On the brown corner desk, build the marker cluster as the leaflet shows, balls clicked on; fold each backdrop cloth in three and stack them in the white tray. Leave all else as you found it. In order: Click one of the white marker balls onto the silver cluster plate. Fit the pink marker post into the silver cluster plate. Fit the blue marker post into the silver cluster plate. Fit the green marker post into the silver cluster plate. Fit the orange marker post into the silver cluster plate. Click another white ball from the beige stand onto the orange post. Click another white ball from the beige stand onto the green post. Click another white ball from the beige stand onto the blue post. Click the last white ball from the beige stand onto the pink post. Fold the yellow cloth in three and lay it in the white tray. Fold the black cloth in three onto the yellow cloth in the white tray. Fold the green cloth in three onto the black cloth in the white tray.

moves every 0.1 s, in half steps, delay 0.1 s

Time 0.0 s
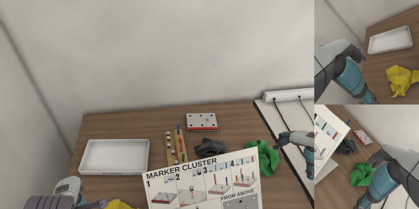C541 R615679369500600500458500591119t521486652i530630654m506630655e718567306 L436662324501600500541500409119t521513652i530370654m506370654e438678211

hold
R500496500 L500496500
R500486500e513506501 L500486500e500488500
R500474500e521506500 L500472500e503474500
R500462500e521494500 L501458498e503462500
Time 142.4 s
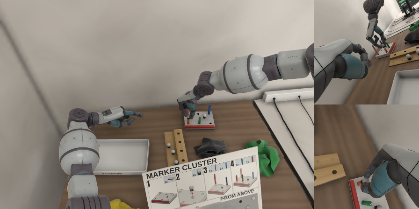C541 R530708463512599491430515569003t521541653i524575654m509555579e627594398 L454700444543586526426550454000t544404617i540364650m508450580e442661316

R500508500
R500508500
hold
hold
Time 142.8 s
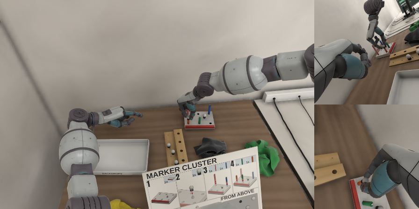C541 R530709463512599491430515569004t522541653i524575654m509556579e626595398 L454700444543587526426550454000t544404617i540364650m508450580e442661316

hold
Rt503516495i503484495
R500502500t503525491i504475491
R500504500t504528489i505473489
R500506500t504529489i505473489
R500506500
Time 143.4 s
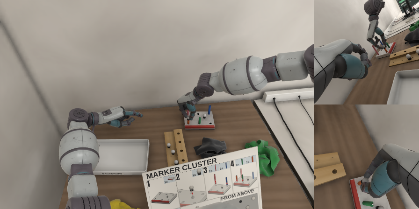C541 R530710463512599491430515569003t522542653i524574654m509556579e626595398 L454700444543586526426550454000t544404617i540364650m508450580e442661316

R501510498i503472488
R501512498
R501514498
R500516500
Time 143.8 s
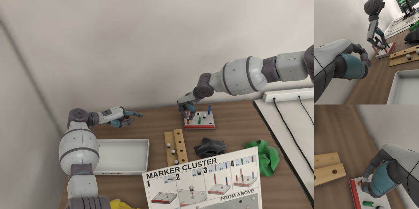C541 R530710463512599491430514569002t521542653i527574655m509556579e626595398 L454700444543586526426550454000t544404617i540364650m508450580e442661316

R500518500t508528489
R501518498
Rt511528489
hold
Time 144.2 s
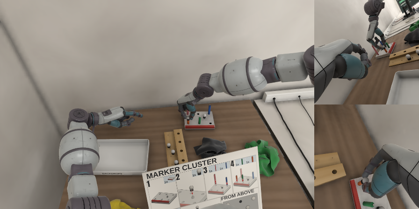C541 R530710463512599491430514570001t518543652i530573654m509556579e626596397 L454700444543586526426550454000t544404617i540364650m508450580e442661316

hold
R501518498t512528489
R501520498
Rt506527490
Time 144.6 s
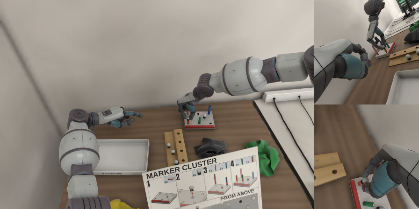C541 R530710463512599492430514570001t518543652i530573654m509556579e626596398 L454700444543586526426550454000t544404617i540364650m508450580e442661316

hold
hold
R503522499
hold
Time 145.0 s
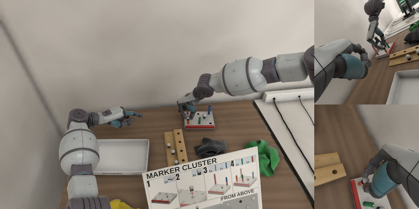C541 R530710463512599492430514570000t516543652i530572654m509556579e626596398 L454700444543586526426550454000t544404617i540364650m508450580e442661316

hold
hold
R503524499
R503526499
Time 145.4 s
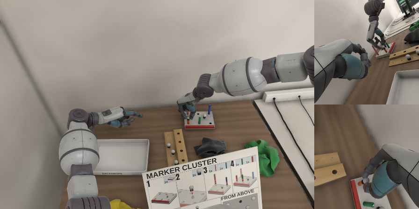C541 R530710463512599492430514570000t514544651i530572654m509556579e626596397 L454700444543586527426550454000t544404617i540364650m508450580e442661316

hold
hold
R504520498t510522493i498479491
R504514498t510519495i498482493
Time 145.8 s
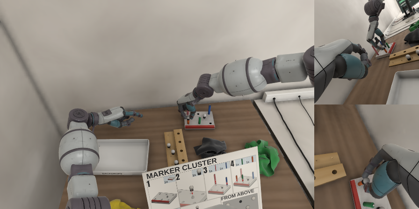C541 R529711463512599492430514570000t513544651i530572654m509556579e625597397 L454700444543586527426550455000t544404617i540364650m508450580e442661316

R503508499t510517496i499484494
R502502501t511517496i501486495
R503496499t511516496i501487496e499490502
R503494499t510515496i501488496
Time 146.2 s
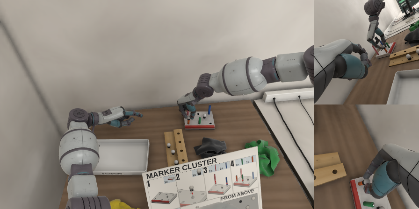C541 R530710463512599491430515569002t512541652i525572654m509556579e626596398 L454700444543586526426550454000t544404617i540364650m508450580e442661316

R500494500
R500498500t504515496
Ri502487496
Rt502514496
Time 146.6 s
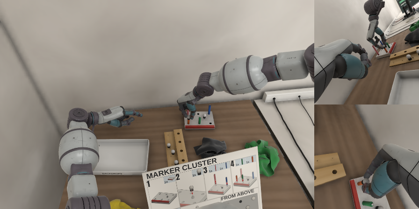C541 R530709463512599491429515569003t517541653i524574654m509556579e626594398 L454699444543586527426550455000t544404617i540364650m508450580e442661316

Rt502514496
Rt502514496
Rt502514496
R501504498
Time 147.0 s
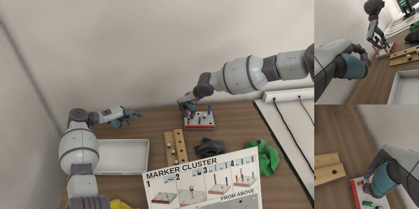C541 R530709463512599491430515569003t516541652i524574655m509556579e626594398 L454699444543586527426550455000t544404617i540364650m508450580e442661316

hold
Rt502513496
R500504500
hold
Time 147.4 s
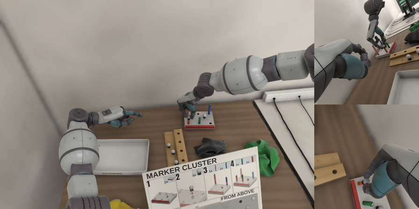C541 R530709463512599491429515569003t515541652i524574655m509556579e626594398 L454700444543586527426550454000t544404617i540364650m508450580e442661316

Rt502513497
hold
hold
hold
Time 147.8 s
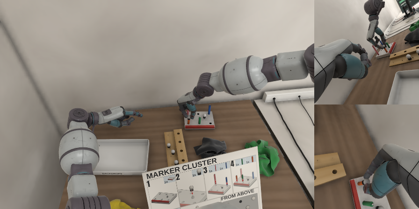C541 R530709463512599491430515569003t513541652i524573654m509556579e626595398 L454700444543586526426550454000t544404617i540364650m508450580e442661316

hold
R498502499
R497504498
R497506498
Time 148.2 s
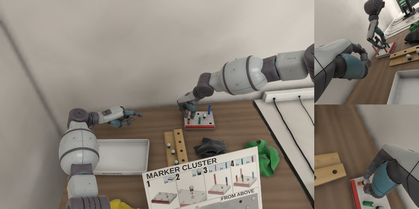C541 R530709463512599491430515569003t513541652i524573654m509556579e626595398 L454700444543586526426550454000t544404617i540364650m508450580e442661316

R498508499
hold
hold
hold
Rt501507498i501494498
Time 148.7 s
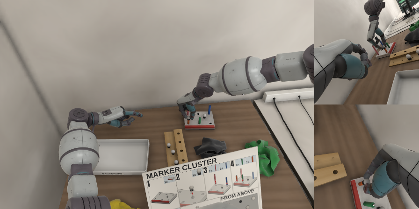C541 R529710463512599491430515569003t513541652i524573654m509556579e626595398 L454700444543586526426550454000t544404617i540364650m508450580e442661316

Rt501500500i500499500
Rt500499500i500501500
hold
Rt501500500i500501500
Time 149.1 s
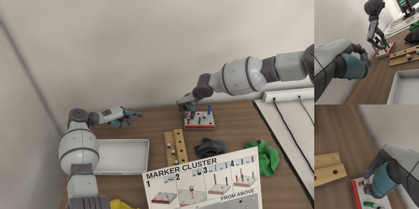C541 R529710463512599491430515569005t512539652i524574655m509556579e626595398 L454700444543586526426550454000t544404617i540364650m508450580e442661316

Rt501499500i500501500
Rt501495500i499505500m500500501
Rt506493501i499508500m500501504
Rt507495501m500498508
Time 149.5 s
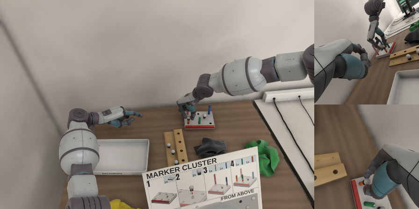C541 R529711463512599491430515569008t513538652i524576655m509556579e626595398 L454700444543586526426550454000t544404617i540364650m508450580e442661316

Rt506499500m500499505
Rm500497506
Rt502501500m500498505
hold
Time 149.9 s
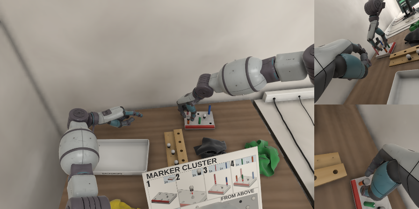C541 R529711463512599491430515569015t519533653i523583655m509554586e626595398 L454700444543586526426550454000t544404617i540364650m508450580e442661316

Rm499500503
Rm499501502
hold
Rm500502501
Ri500499500m500501501
Rm500501501
hold
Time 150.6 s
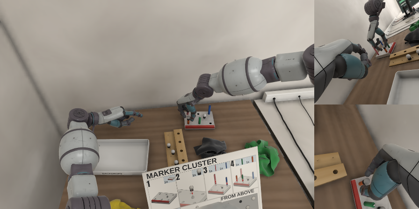C541 R529711463512599491430515569014t521534653i523582655m508554593e626595398 L454700444543586526426550454000t544404617i540364650m508450580e442661316

hold
hold
hold
R500498500
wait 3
R500486500
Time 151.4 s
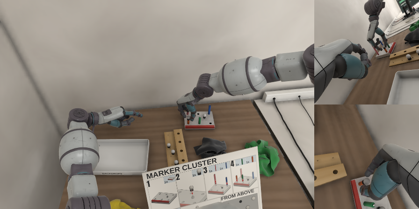C541 R529710463512599491430515569014t521534653i523582655m508554593e626595398 L454700444543586526426550454000t544404617i540364650m508450580e442661316

R498470499
R492458490
R485462477e502468501
R473474463e494472503
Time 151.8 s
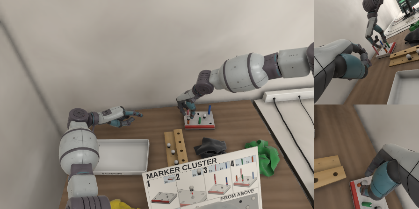C541 R529705462512599491430515570014t521534653i523582655m508554593e627592398 L454700444543586526426550454000t544404617i540364650m508450580e442661316

R461488452e486482504
R455502443e482492503
R455502443e480492502
R456502444500498500500e478496501
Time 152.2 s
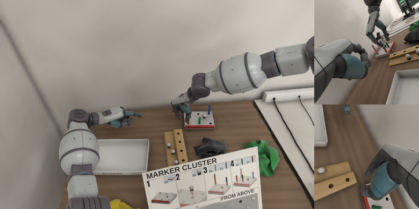C541 R520702452512599491429514569014t521534653i523582655m508554593e625588398 L454700444543586526427550454000t544404617i540364650m508450580e442661316

R457510442e477504503
R456512444499496502500e477508503
R455516443499496502500e476512502
R455514446499496502500e475512499
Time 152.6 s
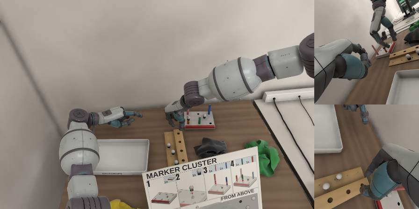C541 R512704440512599491428514568014t521534653i523582655m508554593e620588399 L454700444543587526426550454000t544404617i540364650m508450580e442661316

R458518445499496502500e475516499
R466528455499496502500e477522500
R472536465499496502500e478528498
R485540482e485530498
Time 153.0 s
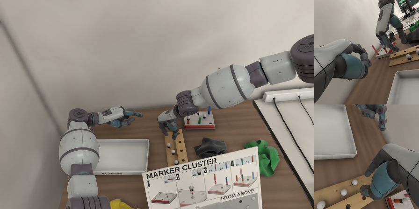C541 R503709429511599491426514566014t521534653i523582655m508554593e615592399 L454700444543587526426550454000t544404617i540364650m508450580e442661316

R495534497e490524497
R500524500
hold
hold
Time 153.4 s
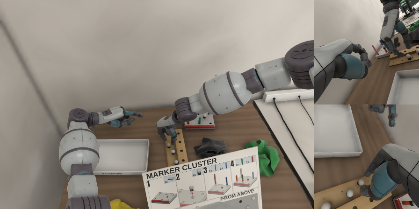C541 R502715428511599491426514565014t521534653i523582655m508554593e613597398 L454700444543587526426550454000t544404617i540364650m508450580e442661316

R501500498
hold
R500504500
R499510502
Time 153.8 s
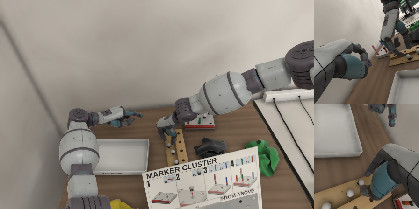C541 R502715428511599491426514565014t521534653i523582655m508554593e613597398 L454700444543586526426550454000t544404617i540364650m508450580e442661316

R500516500
R500520500
R498522499
R498524499
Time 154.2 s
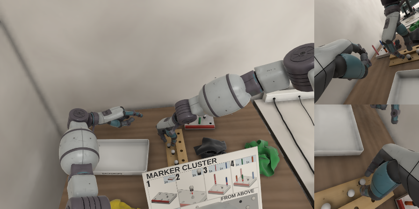C541 R502717428511599491426514565014t521534653i523582655m508554593e612599398 L454700444543587526426550454000t544404617i540364650m508450580e442661316

R499518502
R499512502
R500506500
hold
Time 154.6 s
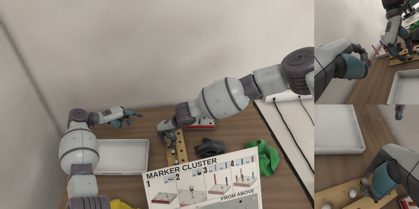C541 R502721428511599491426514565014t521534653i523582655m508554593e611602398 L454700444543587526426550454000t544404617i540364650m508450580e442661316

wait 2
Rt501503500i500497500
Rt500505500i500496500
Ri500495500
Rt500504500i500495500
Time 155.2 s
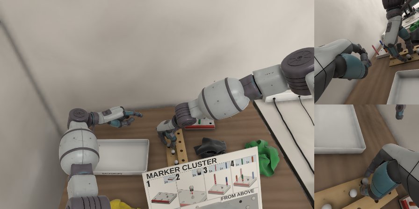C541 R502721428511599491426514565010t521537653i523580655m508554593e611602398 L454700444543586526426550454000t544404617i540364650m508450580e442661316

Rt500504500i500495500
Rt500504500i500495500
Rt500502499i500497499
Rt501507497i501492497m500500497
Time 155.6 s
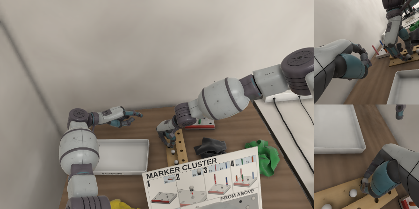C541 R502721428511599491426514565005t521540653i524576655m508554593e611602398 L454700444543586526426550454000t544404617i540364650m508450580e442661316

Rt501513496i502488496m500499496
Rt502514496i502488496
Ri502488496m500500496
Rm500500496
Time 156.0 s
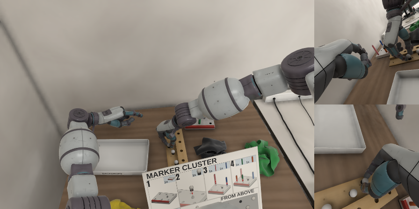C541 R502722428511599491426514565003t521541653i524574655m508554589e611602398 L454700444543586526426550454000t544404617i540364650m508450580e442661316

Rm500500496
Rm500500496
hold
Rm500500496
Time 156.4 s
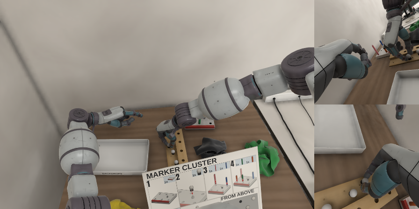C541 R502721428511599491426514565003t521541653i524574654m508554584e611602398 L454700444543586526426550454000t544404617i540364650m508450580e442661316

hold
R500498500m500501497
R500494500
R500490500
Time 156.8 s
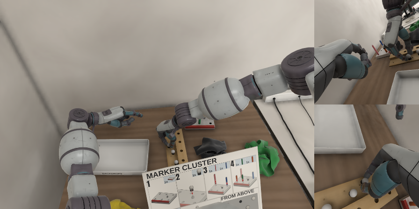C541 R502721428511599491426514565003t521541653i524574654m509554580e611602398 L454700444543586526426550454000t544404617i540364650m508450580e442661316

R500490500e499488502
R500486500e498484503
R499476502
R502466504
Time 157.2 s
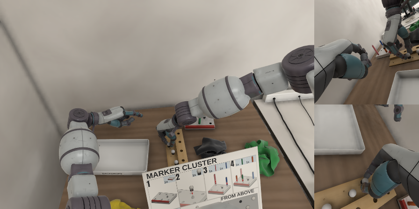C541 R502720428510599491426514565003t521541653i524574654m509555580e611600398 L454700444543586526426550454000t544404617i540364650m508450580e442661316

R510456506
R522456510
R534462520498502499500e531466502
R546472525498504499500e534470501
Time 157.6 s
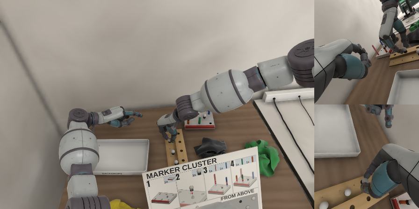C541 R503712429510599491426514565003t521541653i524574654m509555580e615595399 L454700444543586526426550454000t544404617i540364650m508450580e442661316

R548474528e538472499
R551476528499504497500e540476498
R550472529e539476497
R551474528e539476497
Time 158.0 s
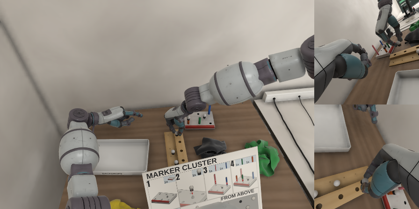C541 R512706434511599491427514567003t521541653i524574654m509555580e623589398 L454700444543586526427550454000t544404617i540364650m508450580e442661316

R550472529501502498500e538476495
R549476531501504498500e535480495
R546480532e534482494
R546490536498502499500e528490496
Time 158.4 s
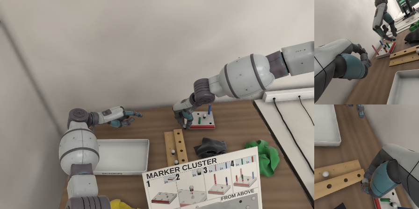C541 R524700441512599491429515569003t521541653i524574654m509555580e631584397 L454700444543586527426550455000t544404617i540364650m508450580e442661316

R544492544e524494495
R543496549e519498495
R543500546e518502497
R542500548e516504496
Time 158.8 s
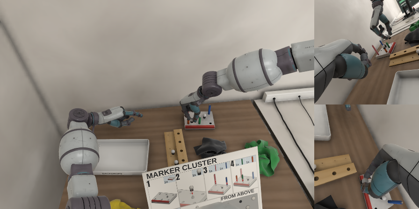C541 R533698449512599490429515569003t521541653i524574654m509555580e636583397 L454700444543586526426550454000t544404617i540364650m508450580e442661316

R542502548e515508497
R536502545e514508496
R534514536e508514498
R524522526
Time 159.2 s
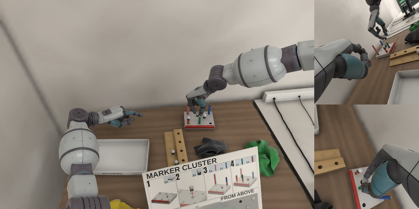C541 R542698459512599490429515569003t521541653i524574654m509555580e640584396 L454700444543587526426550454000t544404617i540364650m508450580e442661316

R511524516
R502522504
R500510500
R500500500
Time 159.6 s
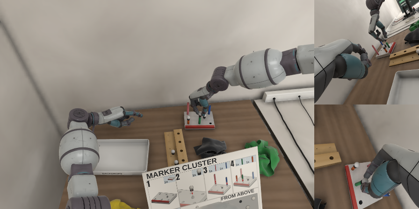C541 R545703463512599490429516569003t521541653i524574654m509555580e640588396 L454700444543587526426550454000t544404617i540364650m508450580e442661316

hold
hold
R500504500
hold
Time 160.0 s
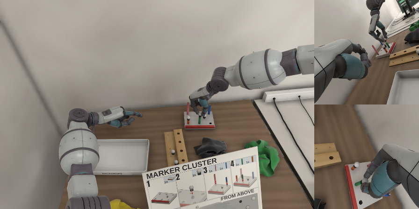C541 R545703463512599491429515569003t521541653i524574654m509555580e640588396 L454700444543586526426550454000t544404617i540364650m508450580e442661316

R500506500
R500506500
R500508500
R500506500
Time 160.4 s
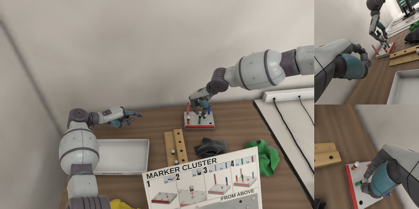C541 R545704463512599491429515569003t521541653i524574654m509555580e639589396 L454700444543586526426550454000t544404617i540364650m508450580e442661316

R500504500
hold
hold
hold
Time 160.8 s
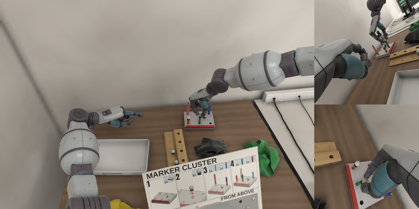C541 R545705463512599491429515569003t521541653i524574654m509555580e639589396 L454700444543586526426550454000t544404617i540364650m508450580e442661316

Rt504521493i503481493
R500502500t505528489i505474489
R500504500i505473489
R500508500t504528490m500501499
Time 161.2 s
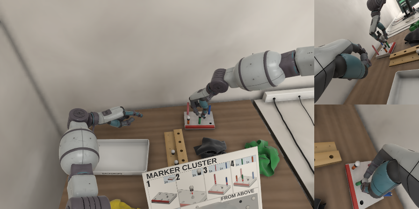C541 R545705463512599491429515569003t521541652i524574654m509555580e639589396 L454700444543586526426550454000t544404617i540364650m508450580e442661316

R500510500i502472488
R500514500t505527490
R501518498
R501520498
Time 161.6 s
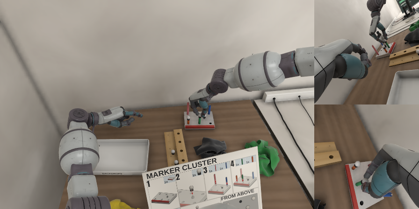C541 R545705463512599491429515569003t520542652i524574654m509556579e639590396 L454700444543586526426550454000t544404617i540364650m508450580e442661316

R503524499
R503524499t508528489i505473489
Rt505528490
R505524499
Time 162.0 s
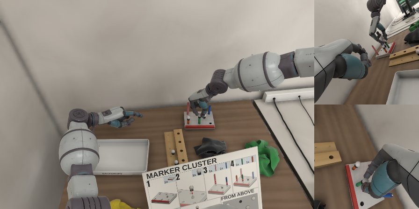C541 R544706463512599491429515569003t520542652i524574654m509556579e638591396 L454700444543586527426550455000t544404617i540364650m508450580e442661316

hold
hold
R505520499t505526491i504475490
R505514499t505522493i504478492
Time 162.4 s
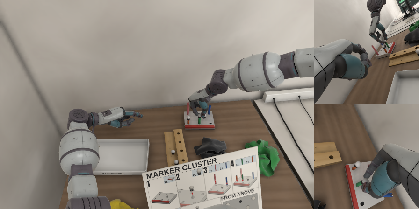C541 R544706463512599491429515569003t519542652i524574654m509556579e638591396 L454700444543586526426550454000t544404617i540364650m508450580e442661316

R504510500t504519494i503481493
R503504499t504517495i503483494e499494502
R503500499t504516495i502484494e499490502
R501496498t504515495i502486495
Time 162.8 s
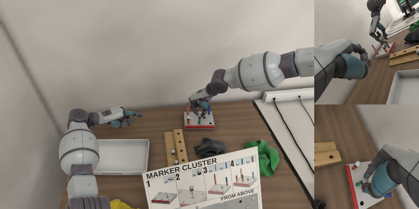C541 R545706463512599491429515569003t519541652i524573654m509556579e639590396 L454700444543587526426550454000t544404617i540364650m508450580e442661316

R500496500t504515496
Rt503514496i502487496
hold
R501502498
